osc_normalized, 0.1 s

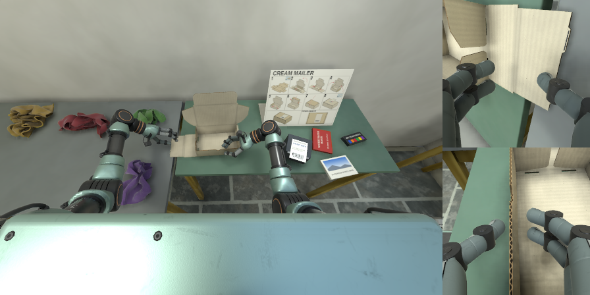R 484 -25 60, -6 80 -59, 100 8 0, 23, tips 0 -21 146, 12 19 147, -12 20 147. L 537 259 58, 5 -67 -74, -6 74 -67, 45, tips 0 32 145, 12 -31 147, -12 -31 146. Base. Head 0 60. Camera 120 1 711, 50 0 -87, 0 -100 0

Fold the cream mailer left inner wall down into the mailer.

[0.000, 0.000, 0.000, 0.000, 0.000, 0.000, 0.81, 0.000, 0.010, 0.000, 0.000, -0.010, 0.000, 0.000, -0.010, 0.000, 0.000, 0.000, 0.000, 0.000, 0.000, 0.000, 0.27, 0.000, 0.000, 0.000, 0.000, 0.000, 0.000, 0.000, 0.000, 0.000, 0.000, 0.000, 0.000, 0.000, 0.000]
